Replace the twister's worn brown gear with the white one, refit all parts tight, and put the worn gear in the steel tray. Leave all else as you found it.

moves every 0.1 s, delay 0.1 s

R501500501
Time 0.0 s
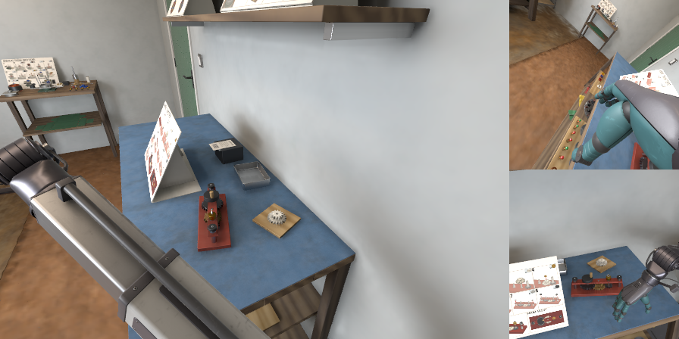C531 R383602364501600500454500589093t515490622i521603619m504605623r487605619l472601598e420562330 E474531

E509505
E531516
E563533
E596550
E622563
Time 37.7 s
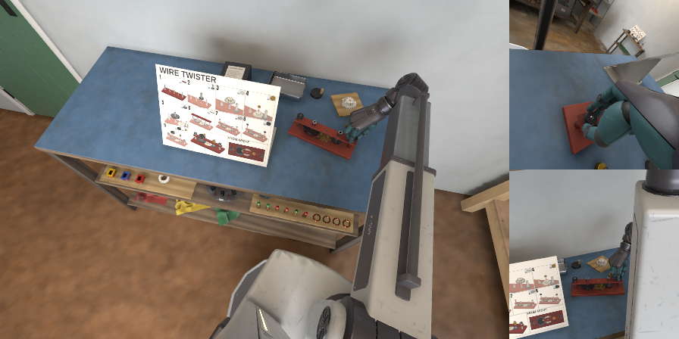C563 R593686379500600500401500483022t516529622i525566623m506566623r492529564l483531556e610632367 E534563

R501499499500559500500t500496500i499508499m500506499r499501505l500499505
R501499500500559501500t499498500i499505499m500504500r499501506l500499508
R501500500501559500500i500501499m500501500l500500506
R501500499501560500500r500502507l500501504
R500499499501559500500i500499500r500502506l500501503
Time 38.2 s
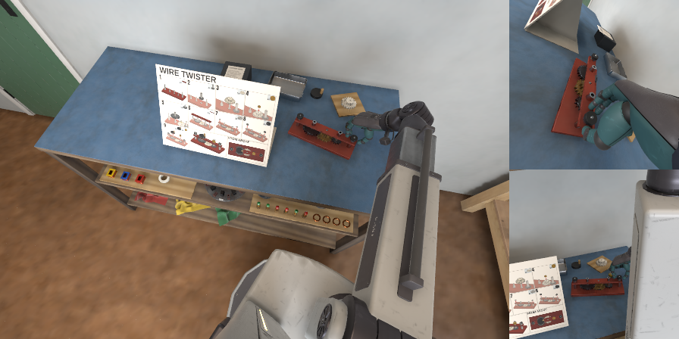C563 R593686379500600498440502580032t515525622i524572623m506571623r491530572l482530563e604631340 E534563

R500499500501556499500r500501504
R500499500501552499500r500501503l500501506
R500500500501550499500
R500500501500549499500
R501499501500550499500
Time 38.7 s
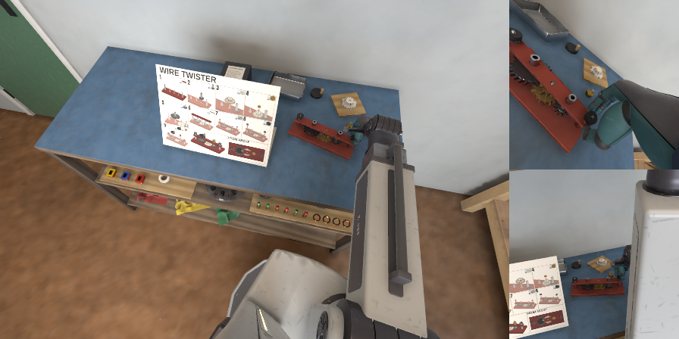C563 R593686379499600498535502593031t515525622i524571623m506571623r492532578l482532570e583631328 E534563

R501499501500553499500
R501500501500557499500
R501500501500559498500
R501499501499560498500
R501499501499559499500
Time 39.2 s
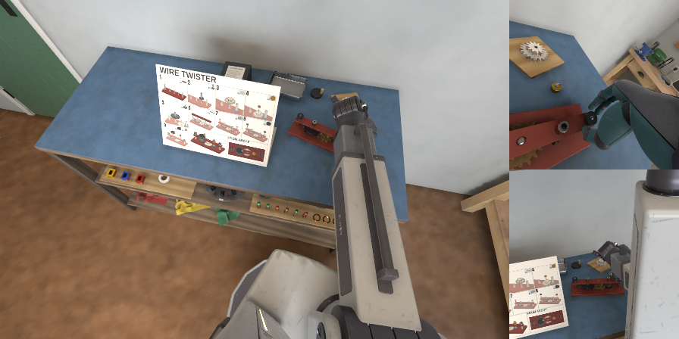C563 R593686379499600500599501517031t515525622i524571623m506571623r492532579l482532570e566631343 E534563

R501500501499559500500t500501500i500501500m501499500
R501500501498559500500t500504500i500497500m501496500
R501499501498557500500t500504500i500494500m500495500
R501499501498538500500t500504500i500490500m500495500
Rt500504500i500497500m500495500
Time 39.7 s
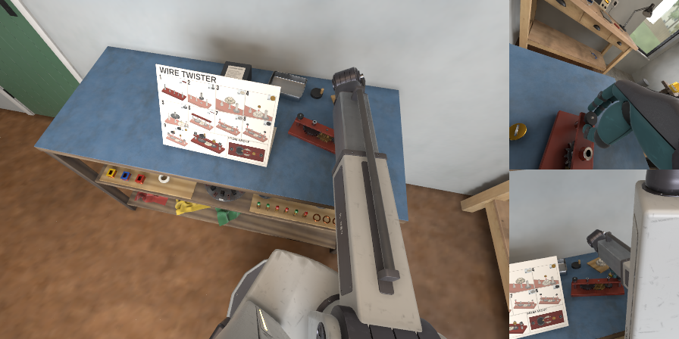C563 R593685379500600500564500423024t515528622i524567623m506567623r492532579l482532570e569631372 E534563

Rt500504500i500498500m500495500
Rt501505498i499497499m500498499r500499499
R501500500500498500500t501511497i499493499m499496498r500499496l501500497
R502500500500479500500t502513495i499492498m499494497l501499496
R501500500500455500500t502511497i499493499m500495498r500499496l502499496
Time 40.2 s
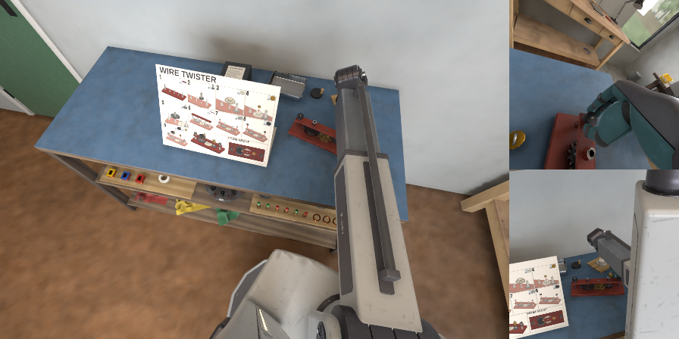C563 R593685379500600499564499423019t515530622i524564623m506564623r492531577l483532568e571632375 E534563

R501500499501444500500t502513496i499493499m500494498r500499496l501499496
R502500499501441500500t501513496i499492498m500493498r500499496l501499496
R501500500500441500500t500515495r500499496l501499496
R501500500501441500500t500516494i499492498r500499496l501500496
R501500500501442501500r500499496
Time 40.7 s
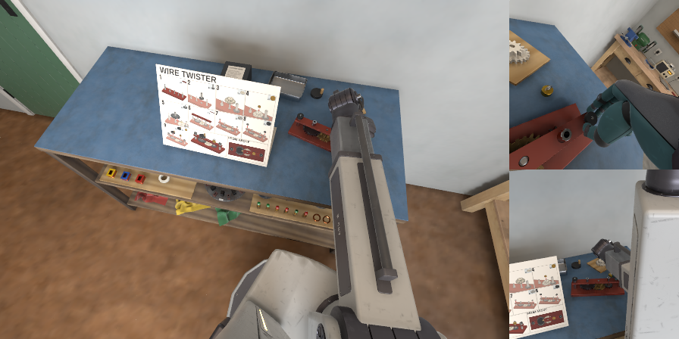C563 R593686379500600497598501518018t516530622i524563623m506563623r492530571l484530562e564631350 E534563

R501500500501441501500t500515495r500499496l500500498
R502500500502444501500r500499496l500500498
R502500500502449501500
R502500500502451501500t499514495r500500496l500501499
R502500500502451501500
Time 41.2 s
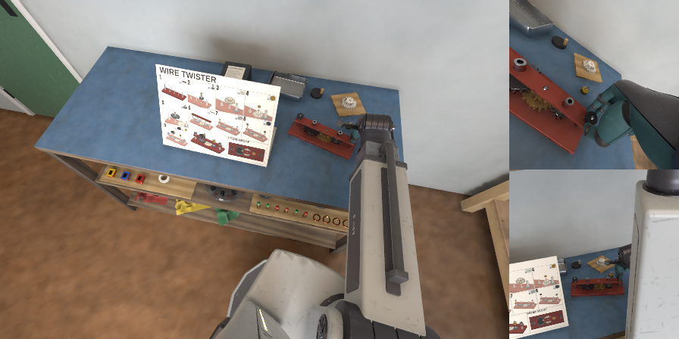C563 R592686379501600497535502594018t516531621i524563623m506563623r492528567l483530558e578630330 E534563

R502500500501451501500
R502500501500447502500
R502499501500443502500
R502499501501441502500
R502499501500441502500
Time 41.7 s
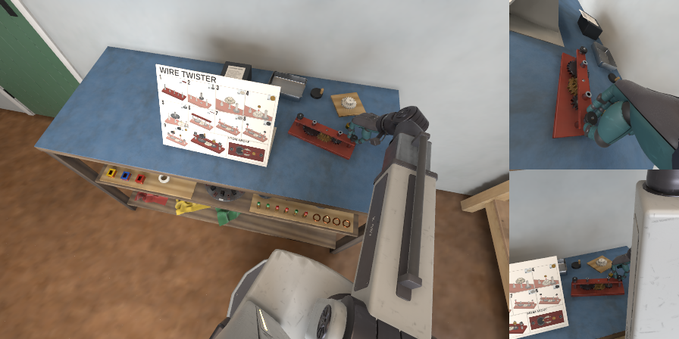C563 R592686379502600499440502580018t515531621i524563623m506564623r492529565l483531557e599631335 E534563

R502499501500441502500
R502499501499441502500t500510497i499494499m500495498r500500498
R501499501499442501500t500503500i500498500m500499500r500500499
R501499501499446501500t500499500i500501500m500501500r500500501
R501499501499468501500r500500501
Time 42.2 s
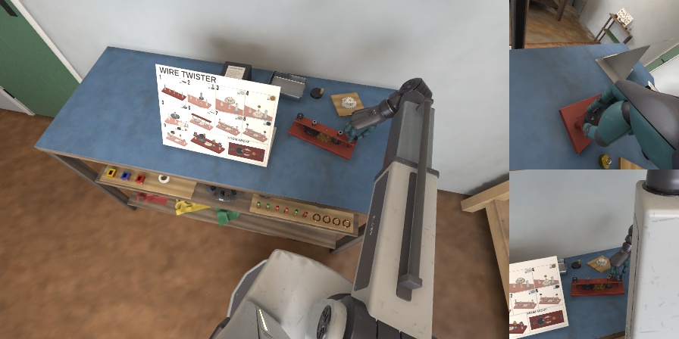C563 R592685379500600501401500483019t515529622i524564623m506564623r492529565l483531557e611631362 E534563

R501499501499494501500t499499500i500501500m500501500
R502500500499525500500i500501500m500501500r500500499
R502500499499548500500t500497500i500504500m500503500r500500499
R501500499500558500500i500506499m500504499
R501500500500560500500i500504499m500504500r500500501l500500501
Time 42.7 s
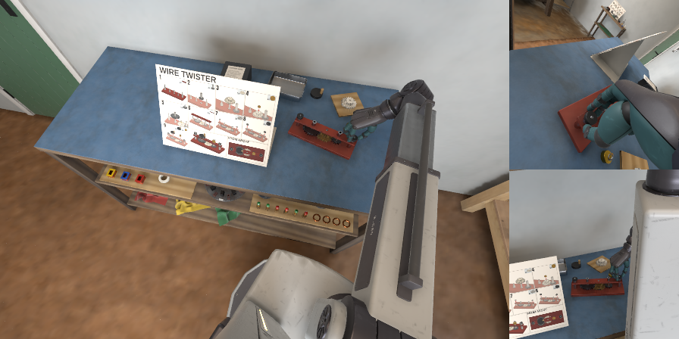C563 R593685379500600499401500513025t515527622i524568623m506567623r492529566l483531557e611631360 E534563

R500499500500560500500t500498500r500500504l500500502
R501499499501559500500i499500500r499499505l499500509
R501500499501559500500r499502508l500500506
R501500499501559499500l499501506
R500499500501554499500r500502505l500502504
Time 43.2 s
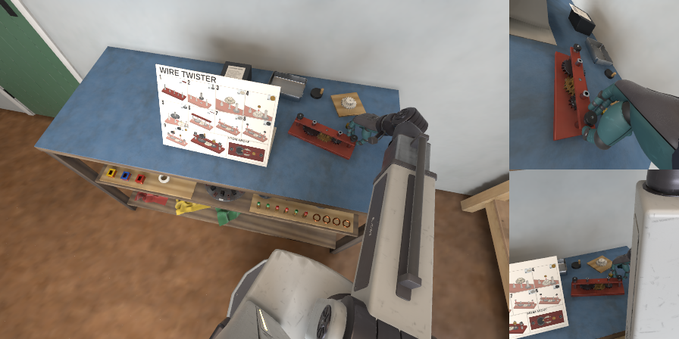C563 R593686379500600498468502595031t515525622i524571623m506570623r492529573l482531564e599631334 E534563

R500499500501551499500r500501504l500501506
R500500500501550499500l500501505
R500500501501549499500l500500502
R500499501500550498500l500500501
R501499501499554498500
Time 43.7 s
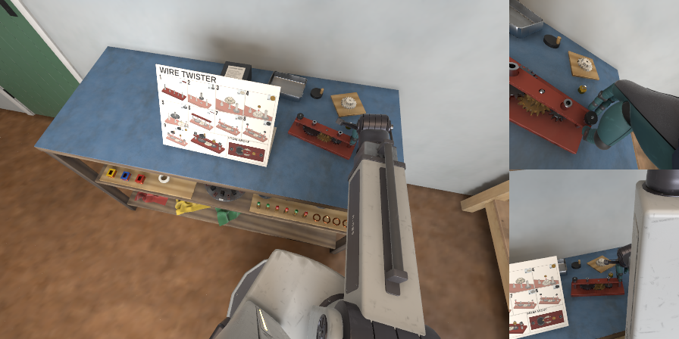C563 R593686379499600499559502581031t515525622i524570623m506570623r492531578l482532570e577630330 E534563

R501499501499558499500
R501500501500559499500
R501500501499559498500
R501499501498559499500
R501499501499559500500t500503500i500499500m501497500
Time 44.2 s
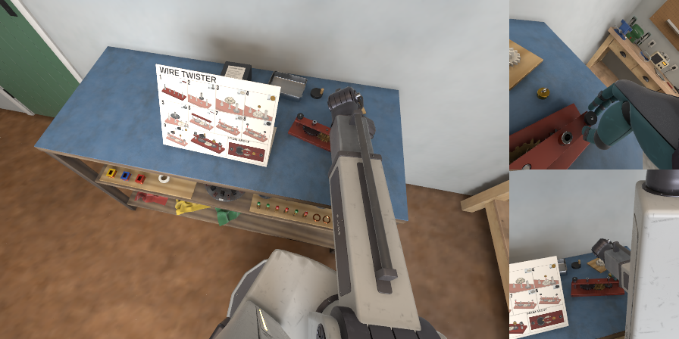C563 R593686379499600500599501486031t515525622i524570623m506570623r492531578l482532570e564631351 E534563

R501500501499559500500t500505500i500495500m501495500
R501499501498551500500i500492500m500495500
R502499501498527500500t500504500i500496500m500494500
R501499501498508500500t500499500i500496500
R501500500t501504499i500499500m500498499
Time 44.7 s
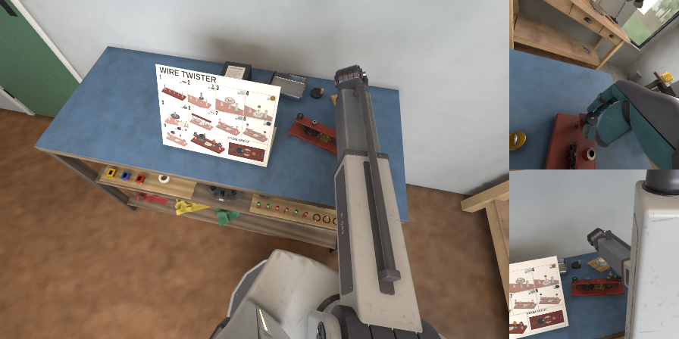C563 R593685379500600500560500420022t514528622i524565623m506565623r492531578l482532570e571631374 E534563

Rt502510497i499496499m500496498r500500497l501500498
R501500500500491501500t502516495i499493498m499493496r500499496l501499496
R501500500500468501500r500499496l502499496
R501500500501450500500t502515495i499492498m499492497r500499496l502499496
R501500499501443500500r500499496l501500496
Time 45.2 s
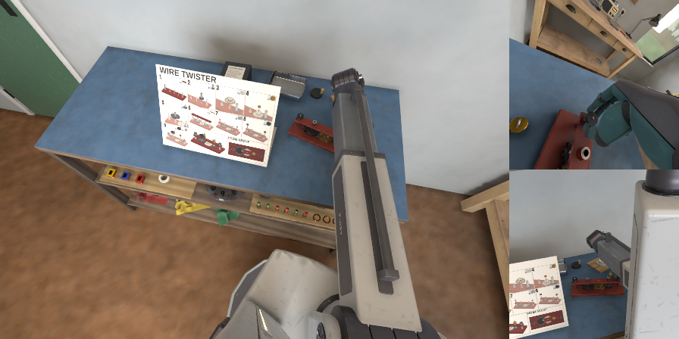C563 R593685379499600498582500442018t515530621i524564623m506564622r492530575l483531566e568631371 E534563

R501500499501441500500r500499496l501499496
R501499500501441500500r500499496l501499496
R502499500501441500500t499514495r500499496l501500496
R502500500501442500500
R501500500502443500500m501494498r500499496
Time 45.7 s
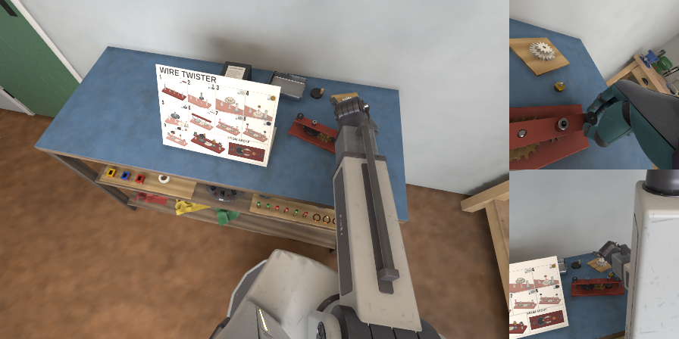C563 R593685379500600497588502547018t516530622i524563623m505563622r492529569l484530559e566630342 E534563

R501500500502446501500r500499496l500500499
R502499500501449501500
R502499500501451501500
R502500500502452501500
R502500500501449502500
